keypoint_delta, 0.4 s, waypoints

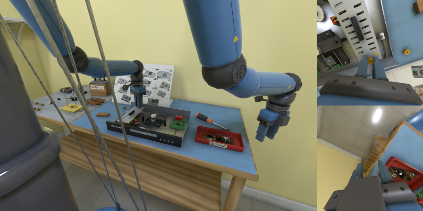R 439 364 481, 0 100 0, -95 0 -32, 46. L -117 371 791, 0 100 0, -64 0 77, 19. Base. Camera 436, 0 43 90, 100 -1 0

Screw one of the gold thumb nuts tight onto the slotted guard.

R500500500 L500500499532501503466501497 B500500500
